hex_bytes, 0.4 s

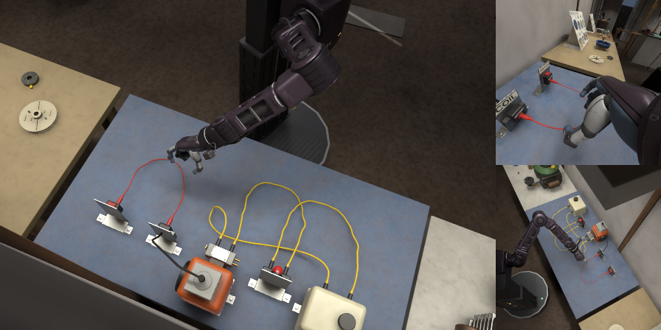R -159 1010 457, -21 88 -43, -89 1 45, 40, tips 13 3 97, 13 76 98, 6 36 62, -8 34 56, -18 33 50. Base. Camera 1197, 2 91 42, 100 -2 0

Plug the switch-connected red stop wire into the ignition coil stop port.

done
